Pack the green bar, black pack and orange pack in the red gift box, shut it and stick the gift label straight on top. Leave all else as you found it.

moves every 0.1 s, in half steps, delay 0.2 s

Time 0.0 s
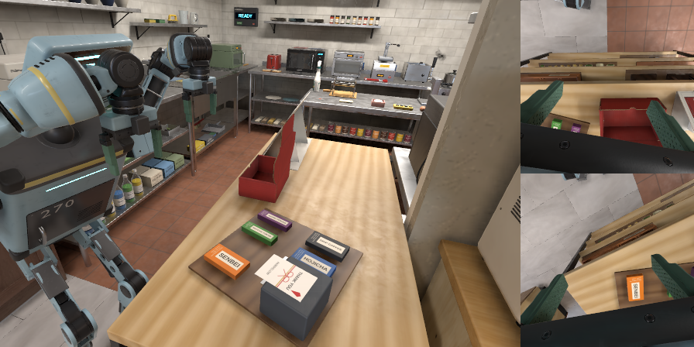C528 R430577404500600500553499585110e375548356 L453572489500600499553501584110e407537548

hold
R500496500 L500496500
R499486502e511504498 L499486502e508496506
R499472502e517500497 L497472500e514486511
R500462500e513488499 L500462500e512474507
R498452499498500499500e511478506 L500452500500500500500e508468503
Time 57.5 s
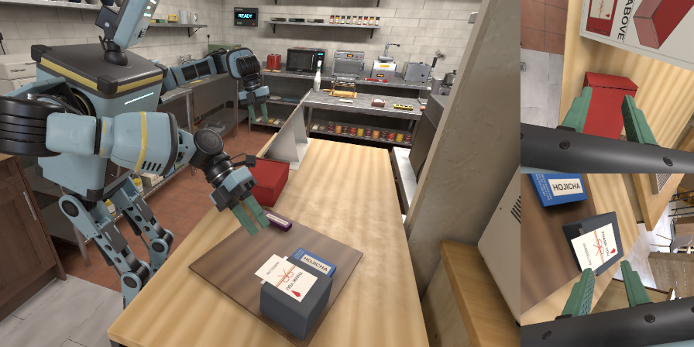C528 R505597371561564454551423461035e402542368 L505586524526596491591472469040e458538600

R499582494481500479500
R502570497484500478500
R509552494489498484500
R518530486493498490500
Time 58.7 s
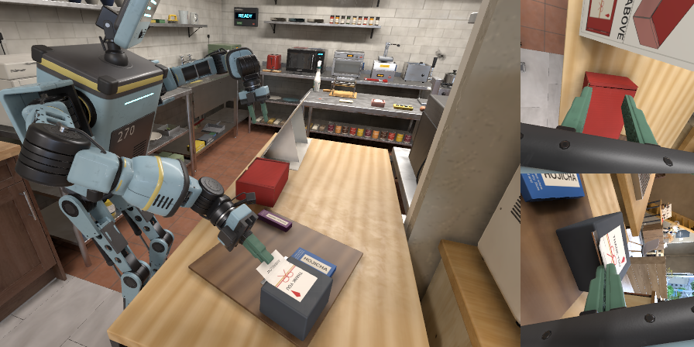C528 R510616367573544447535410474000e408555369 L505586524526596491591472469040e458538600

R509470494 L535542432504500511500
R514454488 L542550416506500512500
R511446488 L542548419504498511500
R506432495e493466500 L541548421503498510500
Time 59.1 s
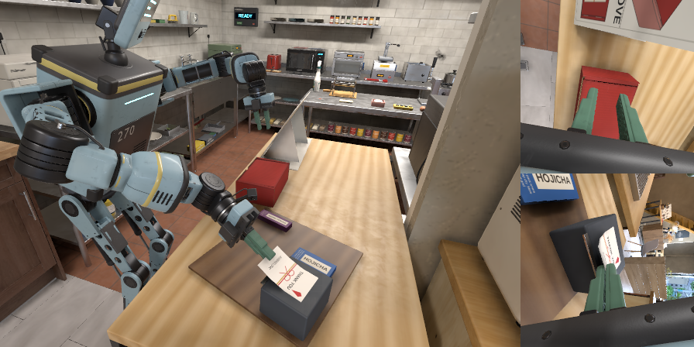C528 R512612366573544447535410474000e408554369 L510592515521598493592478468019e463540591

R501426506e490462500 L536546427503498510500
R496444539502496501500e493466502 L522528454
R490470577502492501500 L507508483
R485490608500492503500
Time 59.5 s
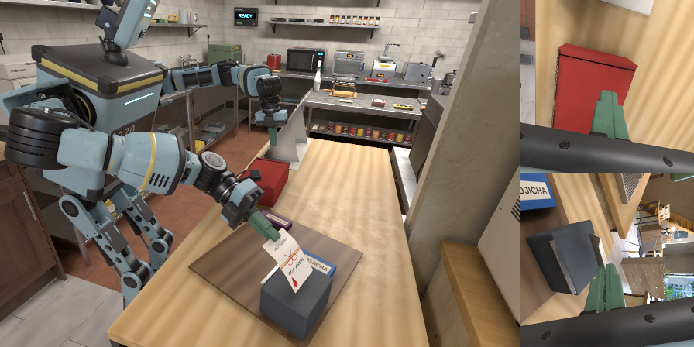C528 R513597366573544447535410474000e406547368 L518602499513599496594486469000e470545569

R484494623500490503500
R485500625500490503500e534488525 L502500501500500500500
R483504621502490501500e541486532
R483502624502490501500e544488538
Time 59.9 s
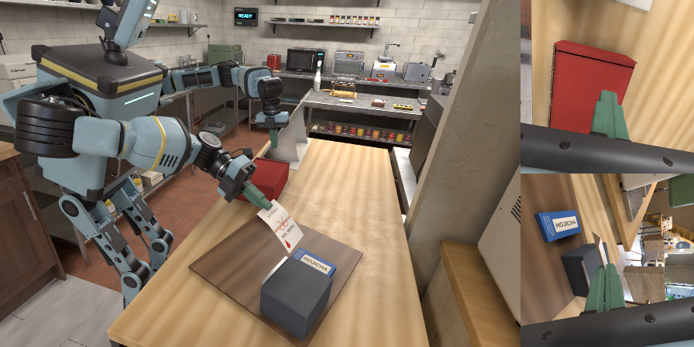C528 R509595390576546453539411476000e408543371 L518602498514599496594486469000e470546566

R482498626500490503500e548486546
R483500624500490503500e552488554
R483506624500490503500e554496558
R483502624502488501500e552498561
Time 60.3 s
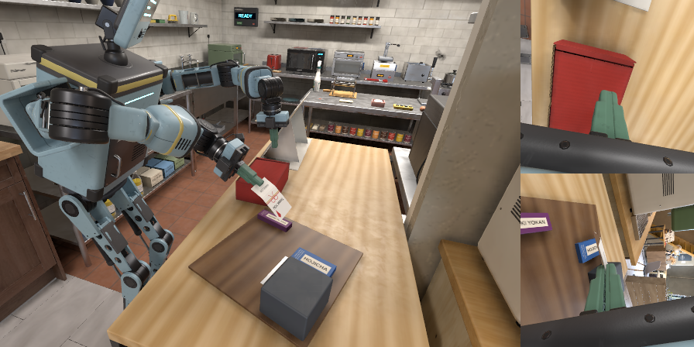C528 R504595418578547460542412479000e418540380 L518602498514599496594486469000e470546566

R481500623502488501500e551492570
R481500623500490503500
R483500624500490503500
R486502624502490501500
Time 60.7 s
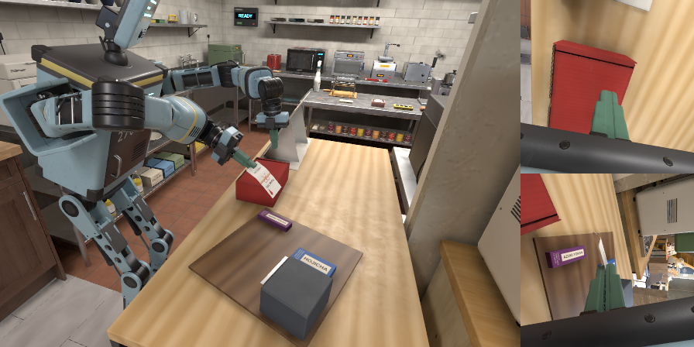C528 R499595445581548467545413482000e429539394 L518602498513599496594486469000e470546566

R490502622502492501500
R500506622502494501500
R511510613e530512601
R511506570500498500500
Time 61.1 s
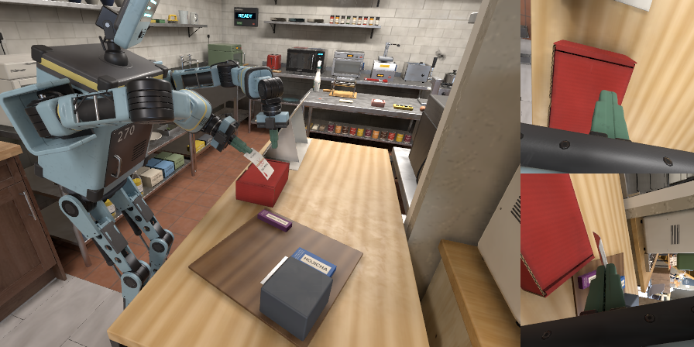C528 R496595472582550472547413484000e439540413 L518602498513599496594486469000e470546566

R503502522
hold
hold
hold
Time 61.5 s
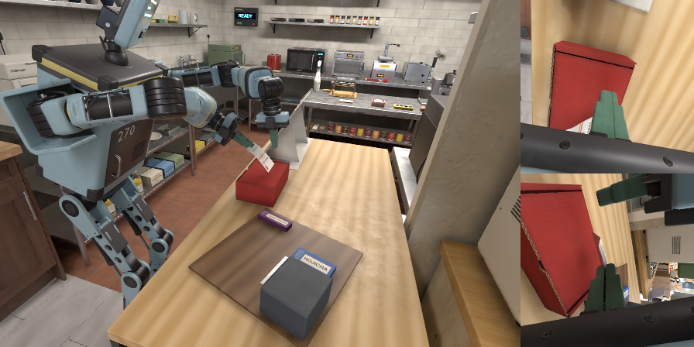C528 R497597485582550473547413485000e443542428 L518602498513599496594486469000e470546566

hold
hold
L499500502
hold
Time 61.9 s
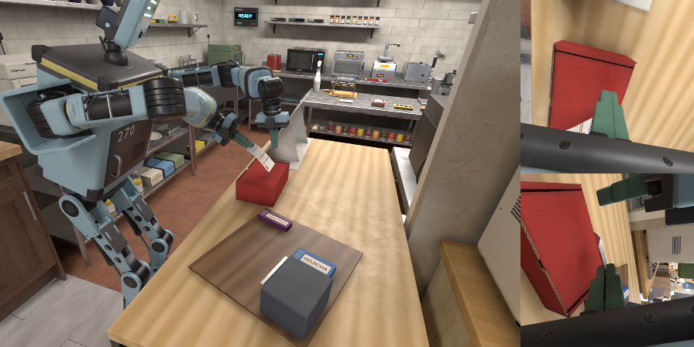C528 R497597485582550473547413485000e443542427 L518602498513599496594486469000e470546566

hold
hold
R520514490 L500504450500502500500
R535528479500502500500 L498512404500504500500e498508404
R527538480 L495526399e495512399
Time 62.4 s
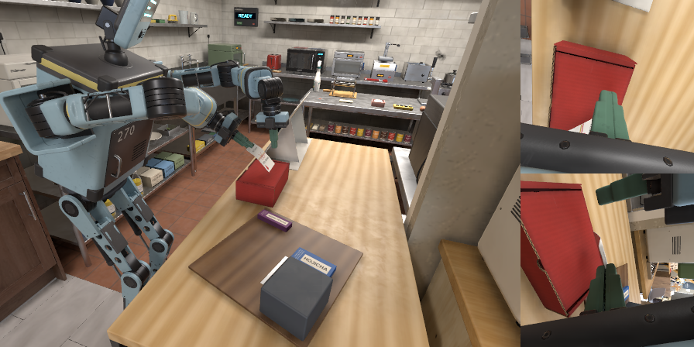C528 R497597485582550473547413485000e443542427 L518602498513599496594486469000e470546567

R508542493 L494534421
R491542506496498495500 L492544450
R483538510496500489500 L494548471
R480536510497500488500 L496546485
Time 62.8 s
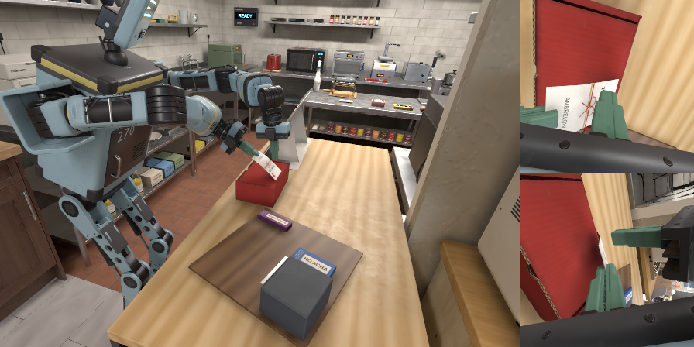C528 R502604481582550473547413484000e443547426 L518607479513599496594486467000e469549547

R481534506495500486500 L499542494
R485526504496500489500e504514525 L500538500
R488520506497500490512e502504524 L500530500
R495510504 L499516502
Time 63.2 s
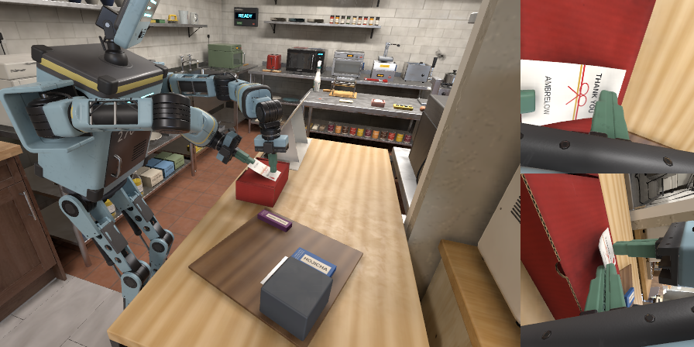C528 R498612483586541471539409487000e445553431 L517617475513599496594486467000e469555543

hold
hold
R500500500
R486498505
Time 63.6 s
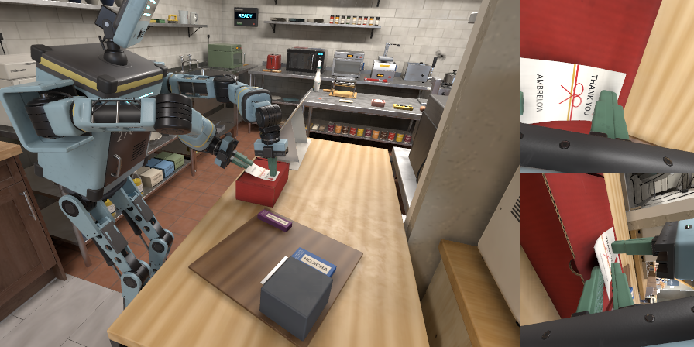C528 R496615484588537471535407488012e445554434 L517620475514599495593485467000e469557543

R470496510e501484513
R457490515500500503500e499468522
R455484517501500508500e498470513
R469468512506500519500e494466491
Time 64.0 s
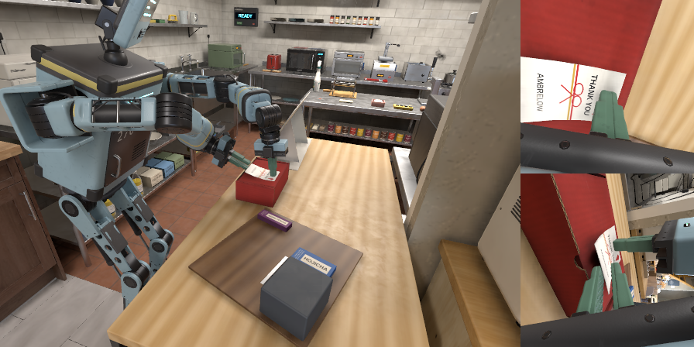C528 R493615485588538471536407488012e445552435 L517620475514599495593485467000e469557543

R486460505509500524500
R497470500507500518500
hold
hold
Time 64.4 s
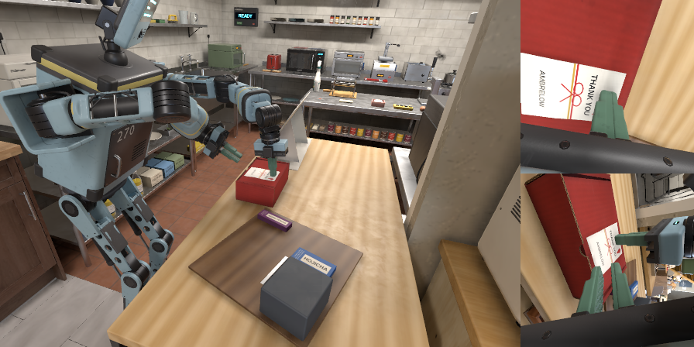C528 R486608487583549473546413485012e444545434 L517620475514599495593485468000e469557543

hold
R491490451500502500538 L499498502
R478478402502502501500 L493486502
R477468383502500504500 L466486512e507478535
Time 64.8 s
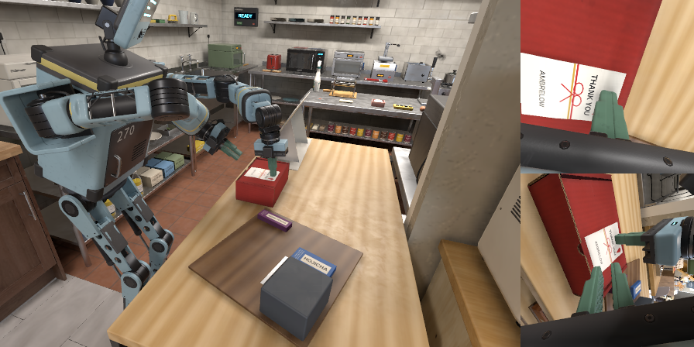C528 R485607487581552473549414484012e443544433 L517620475514599495593485468000e469557543

R481464384502500504500 L439494522e510476554
R486464388501500506500 L453514520
R489466397 L484524508
R493480435500502503500e457478441 L500508500
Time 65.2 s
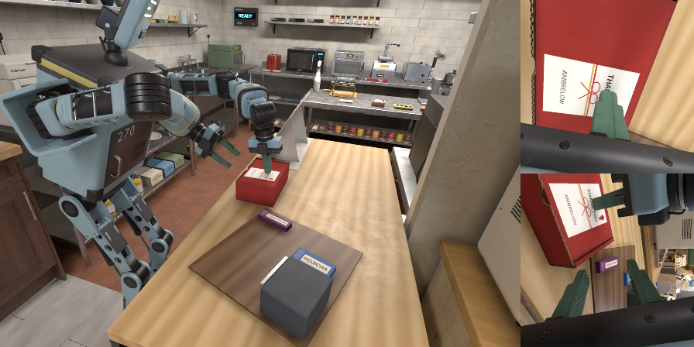C528 R482601464580554474551416483050e437537409 L510618477514599496593486467000e470553550

R499494477 L497486500
L468486513
R500502503500500500500 L441498526
L455514517
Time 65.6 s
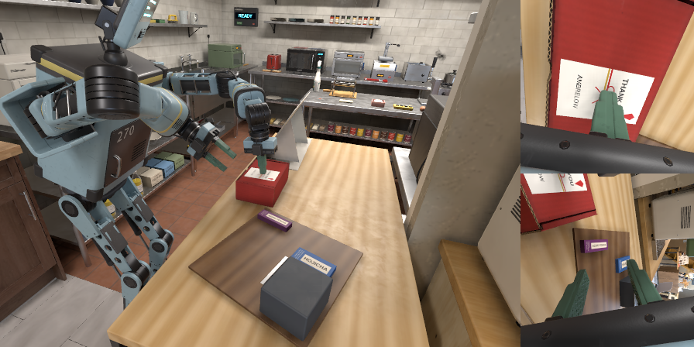C528 R480596449579555474552417482050e427532395 L507619478513599496593486467000e470553552

L484520505
L499490502e499488502
L503450510502500501540e496466512
L504432535500500500540e497462535
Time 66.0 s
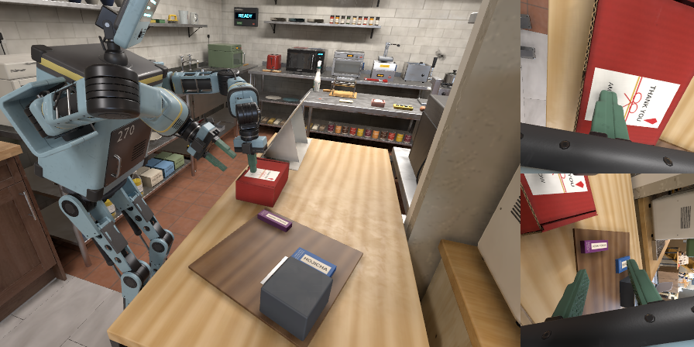C528 R480596450579555474552417482050e427532395 L499620481514599495593486467000e471553558

L507436562499500502540e495466564
L511438580499500502530
L513442584
L513440587
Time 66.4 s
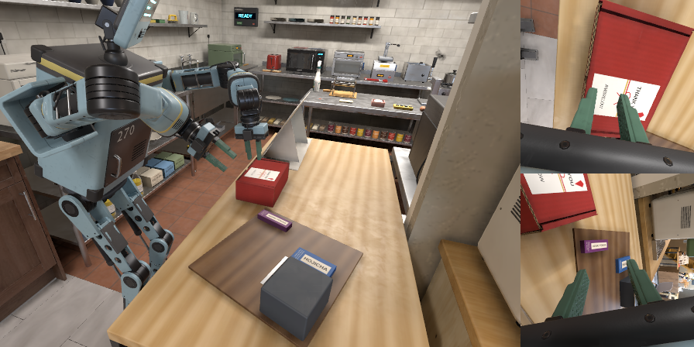C528 R480596449579555474552417482050e427532395 L500608489513599495594486468034e470546566

L512440586
L512440586e475474571
L512444581e474474563
L506468549
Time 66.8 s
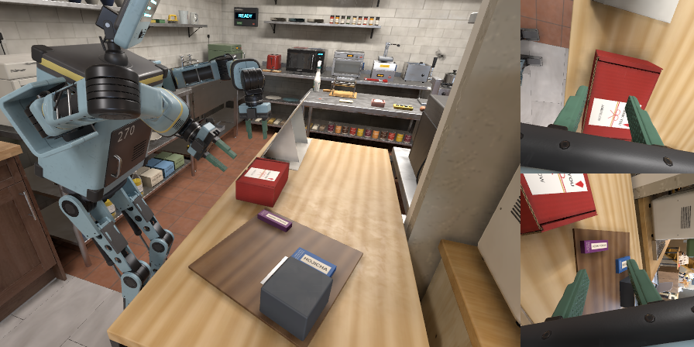C528 R480596450579555474552417482050e427532395 L502595508513599495594486467050e466541583

L501492516
hold
L501500498
hold
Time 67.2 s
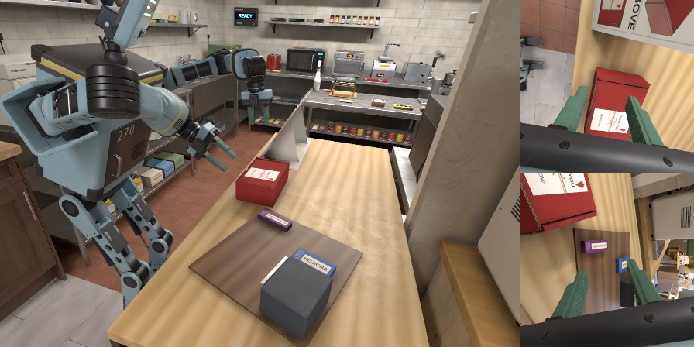C528 R480596450579555474553417482050e427532395 L503587519513599495594486467050e462537592

hold
R499498502
L500500497
hold
hold
